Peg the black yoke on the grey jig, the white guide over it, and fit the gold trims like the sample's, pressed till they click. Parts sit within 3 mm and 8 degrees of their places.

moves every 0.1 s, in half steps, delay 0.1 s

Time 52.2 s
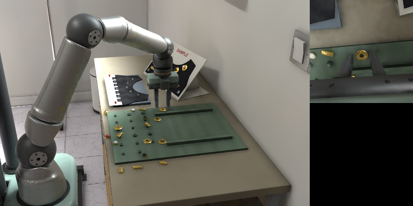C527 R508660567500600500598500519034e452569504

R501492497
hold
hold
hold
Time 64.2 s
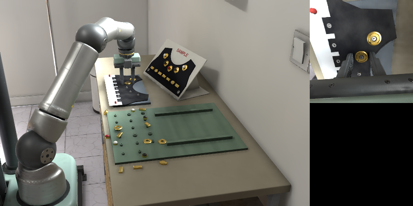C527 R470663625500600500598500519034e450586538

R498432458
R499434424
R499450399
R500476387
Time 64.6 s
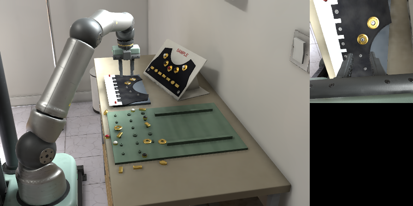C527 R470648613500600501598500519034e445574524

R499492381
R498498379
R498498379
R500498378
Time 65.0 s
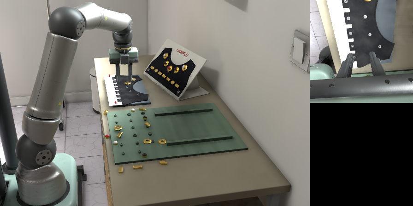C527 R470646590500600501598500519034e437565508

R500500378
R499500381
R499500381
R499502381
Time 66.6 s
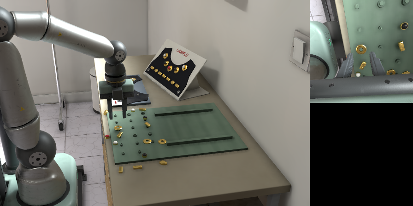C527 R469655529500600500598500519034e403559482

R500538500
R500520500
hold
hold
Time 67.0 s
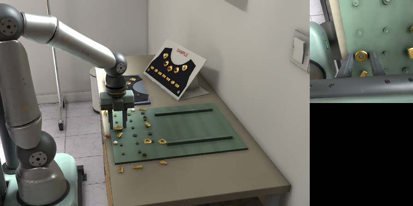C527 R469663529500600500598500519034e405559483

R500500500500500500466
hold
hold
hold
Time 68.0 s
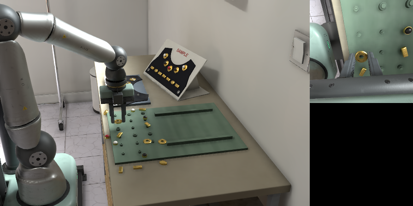C527 R469656532500600500598500519026e403559482

R502478612
R500490617
R501498619
R501500619
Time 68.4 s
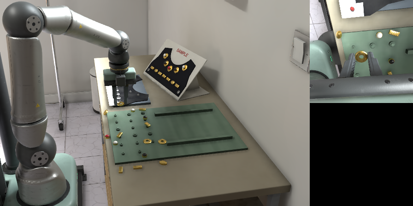C527 R469651560500600499598500519026e420559492

R501500619
R501502619
R501502619
R503504618
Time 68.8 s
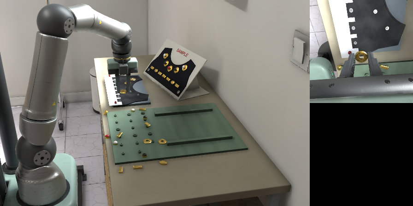C527 R470651586500600500598501519026e437565507

R502508616
R502512612
R501520588
R501526558
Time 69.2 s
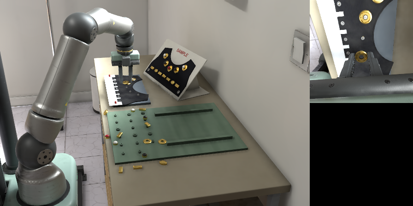C527 R470654608499600500598501519026e445573521

R500518527
R500506509
hold
hold
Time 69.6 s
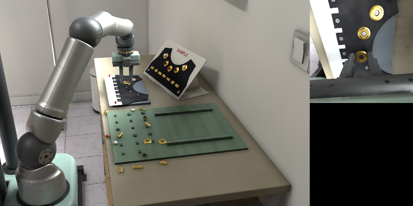C527 R470657614500600500598500519026e448578528

R502516499
R500530500
R500528500
R500518500
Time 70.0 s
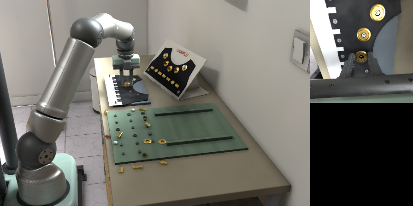C527 R470661614500600500598500519026e448578529

R500508500
hold
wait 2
R500502500
R500502500500500500510
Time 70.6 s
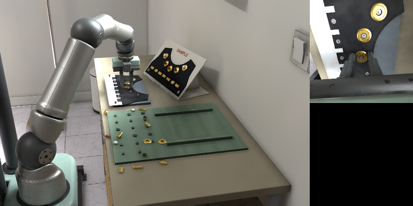C527 R470662613500600500598500519026e449579529

R500502500500500500508
hold
hold
R500496500
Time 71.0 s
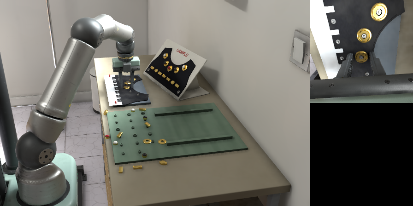C527 R470663614500600500598500519034e449579529

R501474497500502500500
R503450489500506500500
R510438459500518500500
R518442423500528500500
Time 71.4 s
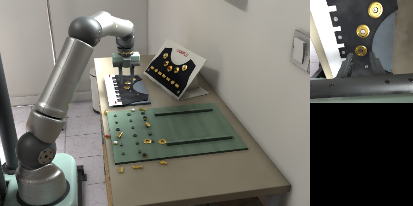C527 R471654609500600500599500513034e446575525

R524458399500538500500
R527478391498544501500
R527492389498548501500
R527498387500552500500
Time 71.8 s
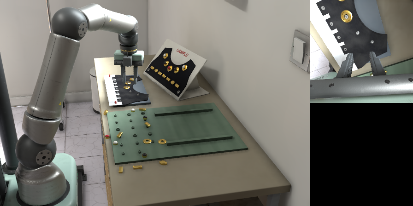C527 R477648586500600500598500481034e438565508

R527500387500556500500
R527500389498556501500
R527500389498556501500
R527500387498558501500
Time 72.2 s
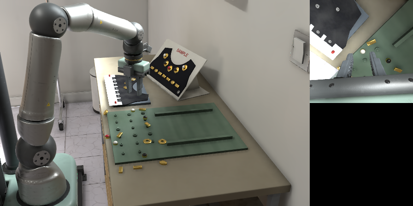C527 R483648561500600500581501441034e427561495

R527500389499556498500
R529500388499554498500
R527500387498552501500
R527502387498548501500
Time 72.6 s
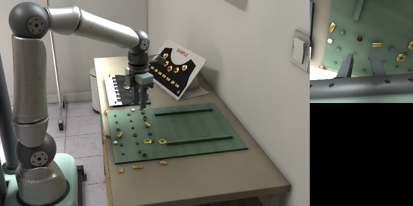C527 R489648536500600500549500413034e418559488

R527506389498542501500
R526512394500538500500
R520522417500528500500
R512524446497516499500
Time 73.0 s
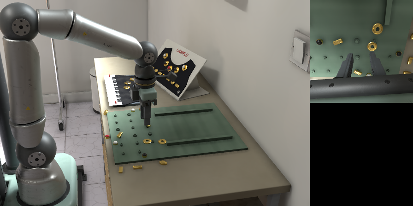C527 R494651514500600501523501403034e415559485

R507516474497508499500
R503504492
hold
hold
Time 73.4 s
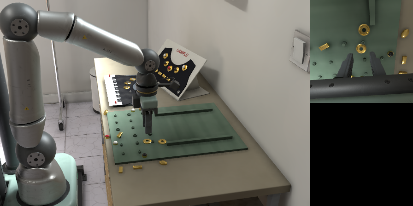C527 R495653510500600500519500402034e415559484

R500530500
R500558500
R500556500
R498538501
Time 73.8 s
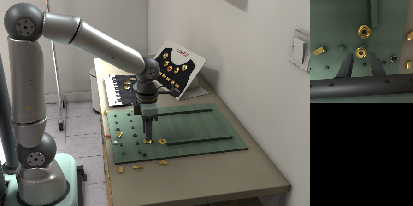C527 R495661510500600500519500402034e418559485

R500520500
hold
hold
R500498500500500500466
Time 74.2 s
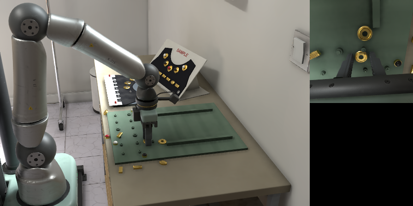C527 R495664510500600500519500402034e421559486

hold
hold
hold
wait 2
R500476504
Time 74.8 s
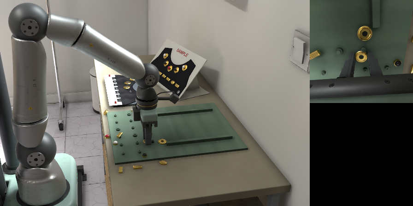C527 R495664510500600500519500402026e421559486

R498452513
R488444547
R482452582
R478470604
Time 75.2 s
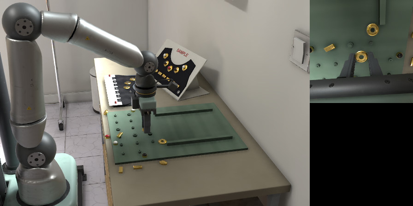C527 R492653520500600499519499402026e417559486

R477486611
R476496614
R474498615
R476500614
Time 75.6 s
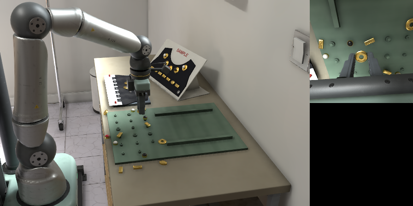C527 R487651545500600499519499402026e423559491

R476500614
R474502615
R474502615
R476502614
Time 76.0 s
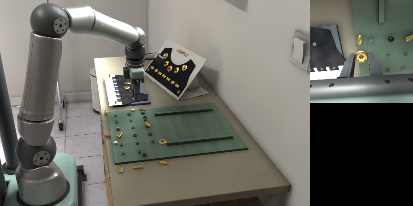C527 R482651567500600499519499402026e430561498

R476502614
R475506612
R477512607
R483522584
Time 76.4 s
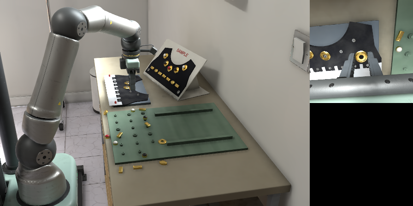C527 R477652592500600499519499402026e440567512

R488526556
R494516528
hold
hold
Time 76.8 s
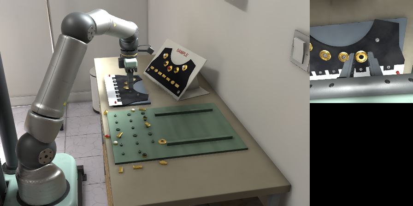C527 R475656603500600500519500402026e444573522

hold
hold
R499516498
R501532497
R502530499
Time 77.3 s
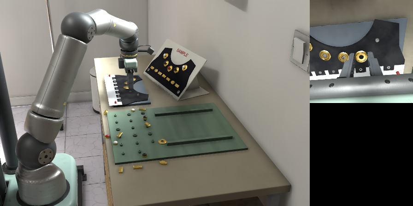C527 R475659603500600500519500402026e444573522

R500518500
hold
hold
R500500500
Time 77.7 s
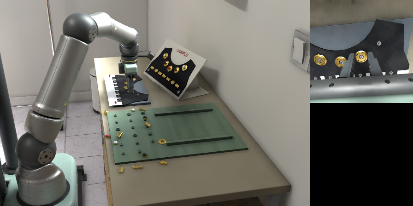C527 R475662603500600500519500402026e445574523

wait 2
R500502500
R500502500500500500510
R500502500500500500508
hold
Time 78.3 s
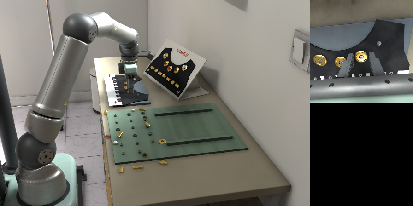C527 R475663603500600500519500402034e445574523

hold
R500496500
R503472496
R504446487500502500500
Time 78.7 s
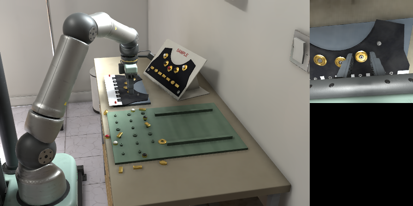C527 R475660602500600500519500402034e444573522

R516436453500508500500
R528444420500512500500
R537462397500516500500
R539482389500518500500
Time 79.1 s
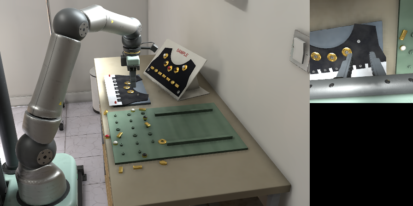C527 R480648587500600500511500401034e438566510

R540494387500518500500
R540498387500520500500
R540500387498520501500
R540500387498522501500
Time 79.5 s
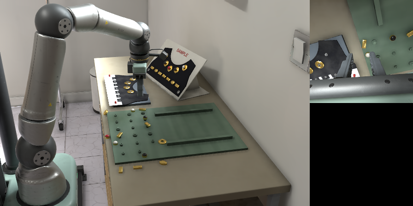C527 R488648565500600501498501400034e433562500

R540500387500522500500
R540500387500520500500
R540500387498520501500
R540502387498520501500
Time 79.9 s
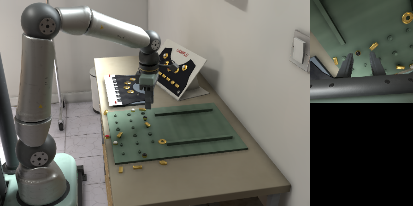C527 R498648536500600501480500402034e426560490

R540506387499516498500
R538512392499514498500
R530520414498512501500
R520526442
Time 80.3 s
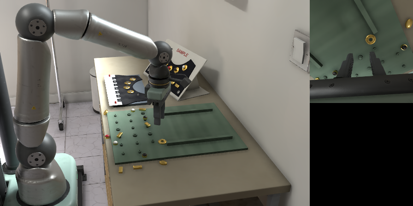C527 R506650514500600500469500405034e426560487

R510518472500502500500
hold
R500500500
hold
R500504500
